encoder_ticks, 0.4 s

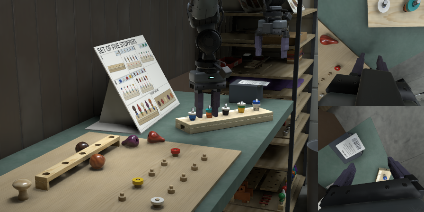R joints 105 65 -125 124 -69 -7 71, 359 -330 201, 0 0 -100, -96 27 0, 94. L joints 83 33 -118 101 -60 -11 109, 423 178 88, 0 0 -100, -74 -67 0, 38. Torso joints 686. Base. Camera -46 1482 439, 42 -88 -23, -90 -43 -1
3240,2791,625,3463,1267,1972,2859,94,2995,2424,706,3196,1370,1920,3283,38,686,0,0,2048

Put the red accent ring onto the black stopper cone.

3237,2789,624,3461,1270,1969,2858,94,3009,2556,671,3175,1411,1945,3130,38,689,0,0,2048
